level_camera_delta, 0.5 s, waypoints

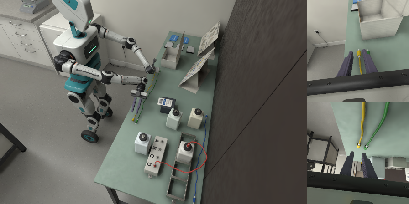R -91 1153 884, -22 57 -79, 96 0 -27, 26. L 78 1155 1433, 22 57 79, 96 0 -27, 31. Base. Camera 1217, 4 76 65, 100 -5 0

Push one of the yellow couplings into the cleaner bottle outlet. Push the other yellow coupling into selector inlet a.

R491546468501504500500 L511545530500502500500 B500500500
